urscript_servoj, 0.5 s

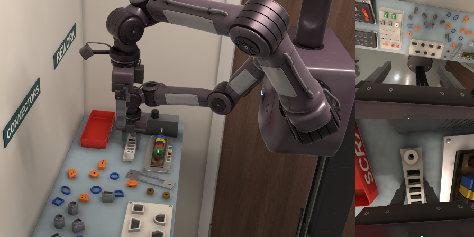R joints 24 18 21 51 -30 -78 -85, 526 -452 20, 0 0 -100, -100 4 0, 40. L joints 147 19 -133 88 -75 53 145, 508 153 521, 0 0 -100, 0 -100 0, 110. Torso joints 928. Base. Camera 418 1233 1138, -3 -86 -51, -100 -1 7
servoj([0.4232, 0.3065, 0.3696, 0.8834, -0.5223, -1.3547, -1.4772]) # right
rq_move(163) # right
servoj([2.5713, 0.3280, -2.3266, 1.5439, -1.3104, 0.9267, 2.5382]) # left
rq_move(0) # left
set_torso([0.928])
set_base([0.000, 0.000, 0.0000])

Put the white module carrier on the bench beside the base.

servoj([0.4310, 0.3107, 0.3640, 0.8636, -0.5182, -1.3446, -1.4814]) # right
rq_move(186) # right
set_base([0.000, 0.000, 0.0005])
